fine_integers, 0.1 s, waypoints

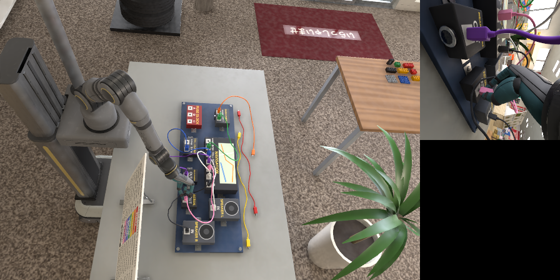R 433 -312 64, 2 -66 -75, 100 2 1, 1, tips 10 30 104, 13 50 106, 5 38 53. Base. Camera 409 -710 1184, 10 52 -85, 99 -1 11
43322,-31250,6355,17749,18136,-6642,82,1025,3036,10385,1308,4986,10566,549,3772,5275,0,0,0

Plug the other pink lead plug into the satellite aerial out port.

42902,-31250,5249,17844,18168,-6569,0,1715,6131,8705,2023,1660,8597,547,3778,5247,-56,-53,-1
